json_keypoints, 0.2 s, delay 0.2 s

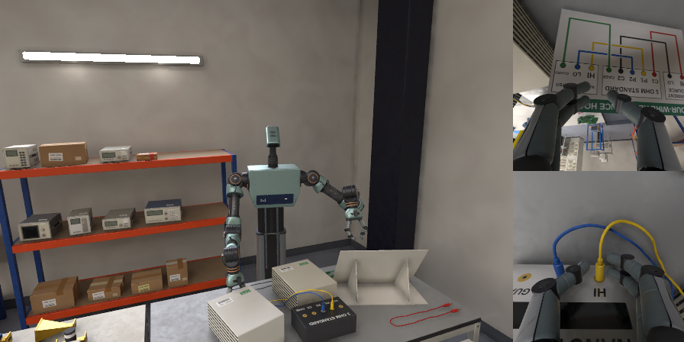R 610 -251 46, 16 9 -98, -55 84 -1, 24, tips 0 -21 145, 12 20 146, -12 20 146. L 491 374 290, 43 4 -90, 1 100 5, 24, tips 0 21 145, 12 -20 147, -12 -20 147. Base. Camera 1921 -250 939, -98 8 -19, 8 100 -2
{"right": {"points": [591.6, -261.8, 164.2, 622.5, -269.2, 46.3, 598.3, -232.3, 46.0], "thumb": [0.0, -21.3, 145.4], "index": [11.5, 19.9, 146.3], "middle": [-11.5, 20.2, 146.2]}, "left": {"points": [440.1, 369.7, 398.2, 491.6, 396.3, 290.9, 491.3, 352.5, 288.9], "thumb": [0.0, 21.0, 145.2], "index": [11.5, -19.6, 147.0], "middle": [-11.5, -20.0, 146.7]}, "base": [0.0, 0.0, 0.000]}

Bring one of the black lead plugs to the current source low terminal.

{"right": {"points": [582.1, -266.4, 202.0, 613.0, -273.8, 84.2, 588.9, -236.9, 83.8], "thumb": [0.0, -21.7, 145.3], "index": [11.5, 20.7, 146.6], "middle": [-11.5, 20.6, 146.3]}, "left": {"points": [439.8, 369.6, 398.3, 491.3, 396.1, 291.0, 491.0, 352.5, 289.0], "thumb": [0.0, 21.0, 145.3], "index": [11.5, -19.9, 146.5], "middle": [-11.5, -20.7, 146.3]}}
